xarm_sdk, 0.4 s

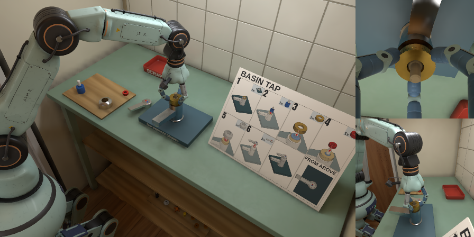R 480 -245 127, 0 -1 -100, 31 95 -1, 40, tips 0 -27 146, 25 15 145, -25 13 145. Base. Camera -186 -751 823, 58 43 -69, 60 -80 0
arm.set_servo_cartesian([479.9, -244.6, 126.6, -179.6, 0.3, 161.8])
arm.set_gripper_position(241)
arm.move_thumb(0.0, -27.4, 145.5)
arm.move_index(25.1, 14.5, 145.1)
arm.move_middle(-24.7, 13.4, 145.1)
base.move(0.0, 0.0, 0.0)

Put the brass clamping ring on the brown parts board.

arm.set_servo_cartesian([479.7, -243.6, 129.7, -179.5, -0.3, 213.6])
arm.set_gripper_position(153)
arm.move_thumb(0.0, 2.9, 129.1)
arm.move_index(-9.8, -8.3, 121.1)
arm.move_middle(11.0, -6.4, 120.6)
